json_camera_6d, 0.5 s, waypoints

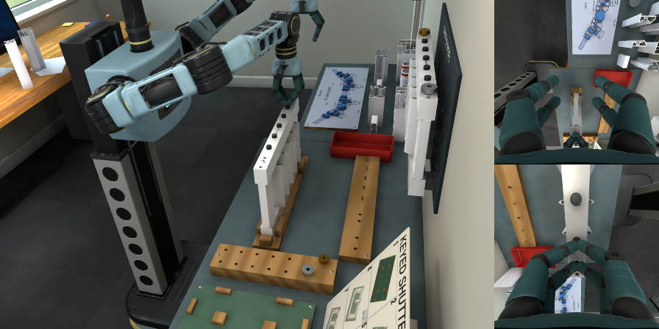R 124 -194 1304, 11 83 54, -95 -7 31, 0, tips 18 -4 129, 19 7 131, -19 6 130, -19 -5 130. L 195 -429 1470, 11 83 55, 95 8 -30, 50, tips 18 33 131, 19 -33 131, -19 -33 131, -19 33 131. Base. Camera 834, -10 -82 -56
{"right": {"position": [0.124, -0.194, 1.304], "rotation": [-0.294, 0.549, -0.782, -0.949, -0.073, 0.305], "gripper": 0.000, "thumb": [0.018, -0.004, 0.129], "index": [0.019, 0.007, 0.131], "middle": [-0.019, 0.006, 0.130], "ring": [-0.019, -0.005, 0.130]}, "left": {"position": [0.195, -0.429, 1.470], "rotation": [0.291, -0.557, 0.778, 0.951, 0.076, -0.301], "gripper": 0.050, "thumb": [0.018, 0.033, 0.131], "index": [0.019, -0.033, 0.131], "middle": [-0.019, -0.033, 0.131], "ring": [-0.019, 0.033, 0.131]}, "base": [0.000, 0.000, 0.000]}

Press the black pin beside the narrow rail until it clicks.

{"right": {"position": [0.118, -0.187, 1.279], "rotation": [-0.294, 0.558, -0.776, -0.950, -0.081, 0.302], "gripper": 0.000, "thumb": [0.018, 0.005, 0.127], "index": [0.019, -0.009, 0.124], "middle": [-0.019, -0.005, 0.125], "ring": [-0.019, 0.007, 0.124]}, "left": {"position": [0.198, -0.429, 1.470], "rotation": [0.291, -0.557, 0.778, 0.951, 0.076, -0.301], "gripper": 0.049, "thumb": [0.018, 0.033, 0.130], "index": [0.019, -0.033, 0.131], "middle": [-0.019, -0.033, 0.131], "ring": [-0.019, 0.033, 0.131]}, "base": [0.000, 0.000, 0.000]}
